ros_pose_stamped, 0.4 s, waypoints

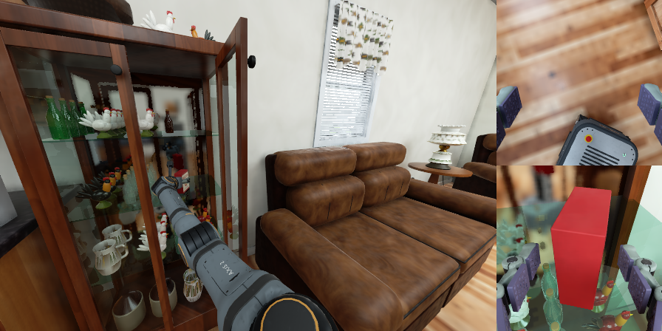R 707 -724 952, 47 -85 -25, -88 -48 0, 76. L 385 329 1002, 45 17 -88, 44 -89 6, 106. Camera 86 -88 1265, 33 -90 -27, -94 -35 0
right_pose: {position: {x: 0.7069, y: -0.7244, z: 0.9517}, orientation: {x: 0.682, y: -0.402, z: 0.526, w: 0.312}}
right_gripper: {position: 0.0760}
left_pose: {position: {x: 0.3855, y: 0.3294, z: 1.0020}, orientation: {x: -0.941, y: -0.228, z: -0.248, w: 0.028}}
left_gripper: {position: 0.1060}

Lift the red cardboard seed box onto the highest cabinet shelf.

right_pose: {position: {x: 0.7094, y: -0.7282, z: 0.9496}, orientation: {x: 0.683, y: -0.404, z: 0.523, w: 0.310}}
left_pose: {position: {x: 0.3850, y: 0.3299, z: 1.0019}, orientation: {x: -0.941, y: -0.228, z: -0.249, w: 0.028}}
